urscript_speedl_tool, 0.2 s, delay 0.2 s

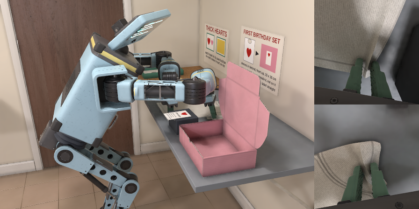R 273 656 1449, 26 96 -9, -28 -1 -96, 16. L 48 658 1449, 1 100 0, 24 0 -97, 15. Base. Camera 672, -1 37 93, 100 4 0

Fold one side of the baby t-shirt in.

speedl(in_tool([0.003, -0.011, 0.001, 0.00, 0.01, 0.01]), a=5) # right
rq_move(229) # right
speedl(in_tool([0.001, -0.005, 0.000, 0.00, 0.00, 0.00]), a=5) # left
rq_move(231) # left
set_base([0.000, 0.000, 0.00])
